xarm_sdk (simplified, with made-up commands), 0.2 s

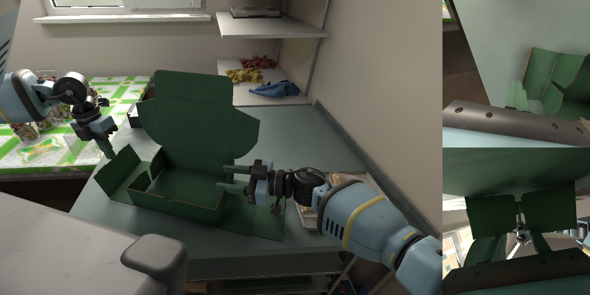R 517 -104 82, 1 99 -15, -99 -1 -10, 52. L 508 255 84, 0 -17 -99, -1 -99 17, 0. Base. Camera 115 -225 503, 76 24 -61, 30 -95 -1
right.set_servo_cartesian([517.0, -104.1, 82.3, -146.6, 79.3, -56.7])
right.set_gripper_position(398)
left.set_servo_cartesian([507.7, 255.5, 83.8, 170.1, -0.3, -0.3])
left.set_gripper_position(0)
base.move(0.0, 0.0, 0.0)

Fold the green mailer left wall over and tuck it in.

right.set_servo_cartesian([517.1, -105.8, 64.5, -155.1, 78.5, -65.2])
right.set_gripper_position(427)
left.set_servo_cartesian([508.6, 252.0, 79.6, 169.9, 0.2, -0.4])
base.move(-0.1, 0.2, 0.0)
